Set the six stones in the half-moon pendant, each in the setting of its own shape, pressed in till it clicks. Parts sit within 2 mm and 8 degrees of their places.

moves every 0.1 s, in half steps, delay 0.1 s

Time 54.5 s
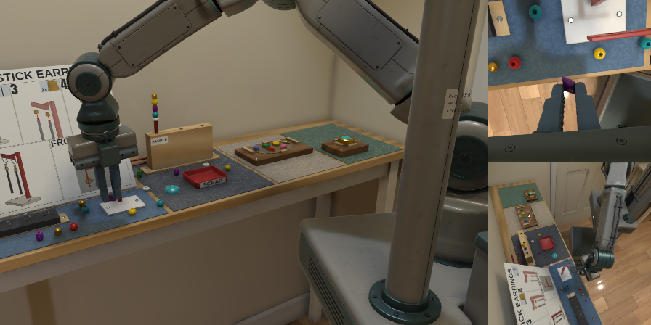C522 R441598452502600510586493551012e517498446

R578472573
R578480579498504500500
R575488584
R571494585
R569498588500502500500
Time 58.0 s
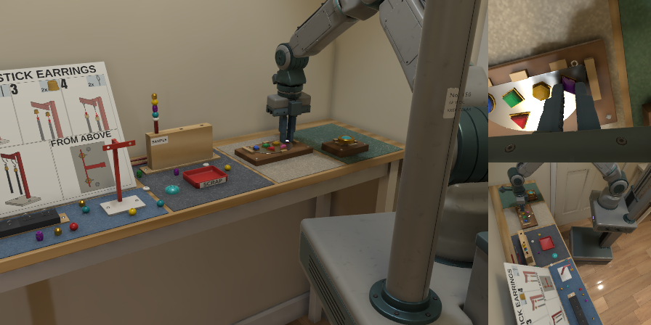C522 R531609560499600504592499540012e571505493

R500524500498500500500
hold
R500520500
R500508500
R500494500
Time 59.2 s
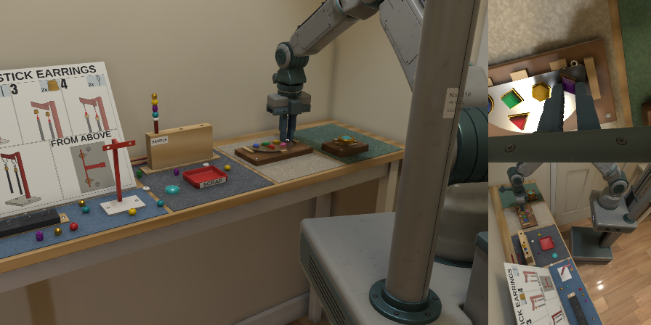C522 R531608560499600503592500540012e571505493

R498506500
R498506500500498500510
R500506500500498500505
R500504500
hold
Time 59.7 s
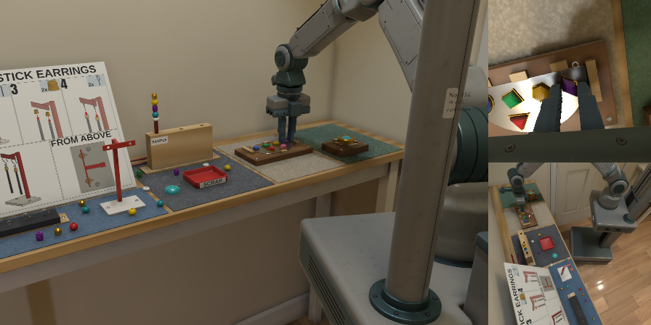C522 R531610560499600503591500541017e571506493

R500498500
R500488500
R500472500500500500540
R499456496500500500540
R498446492498500500540
R496436483496500499535
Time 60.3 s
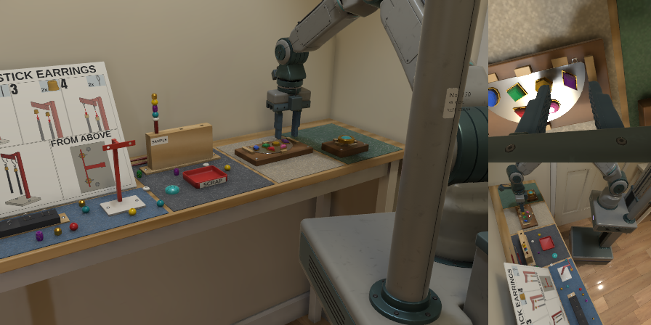C522 R531604560499600503591500541055e571503491

R494428475
R489436464498500499500
R487452458
R488476460498500499500
R490492468e505486488
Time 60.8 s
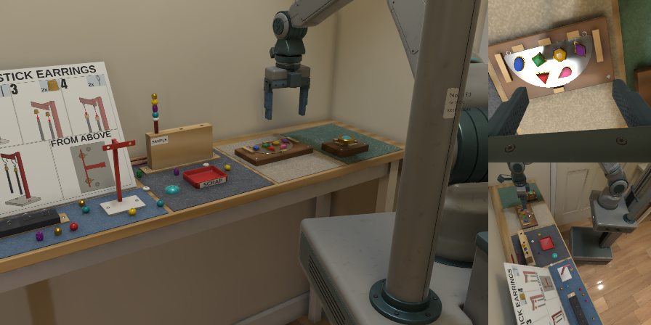C522 R529588553500600501591500541090e571494483

R496500483e505496497
R501502496498500500500
hold
hold
hold
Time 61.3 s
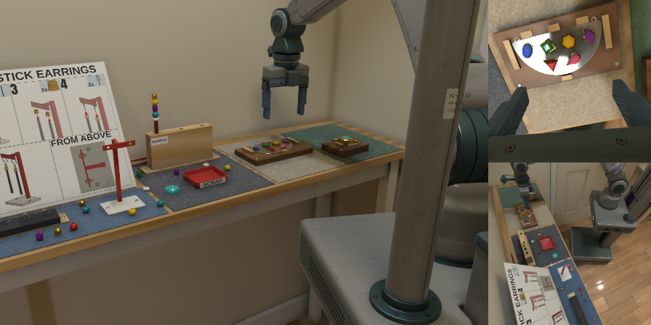C522 R528587548500600500591500541090e572492482

hold
hold
hold
hold
hold
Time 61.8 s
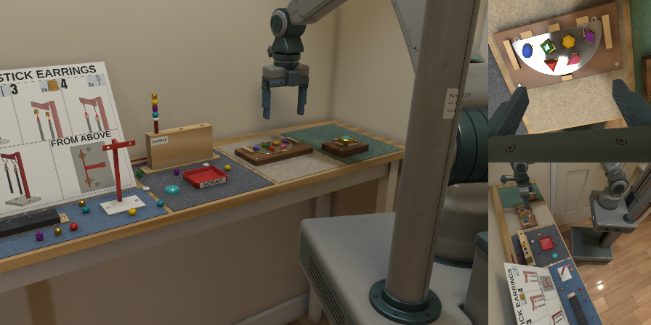C522 R528587548500600500591500541090e572492482

hold
hold
hold
hold
hold
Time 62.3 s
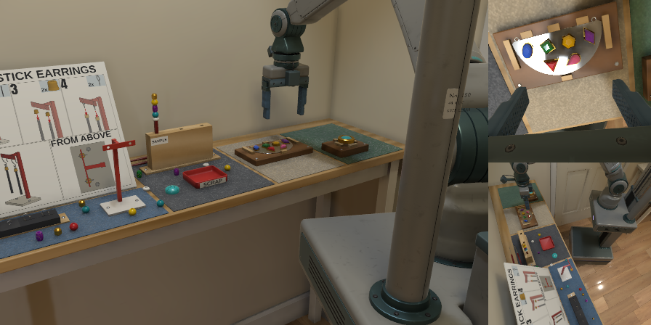C522 R528587548500600500591500541090e572492482

done
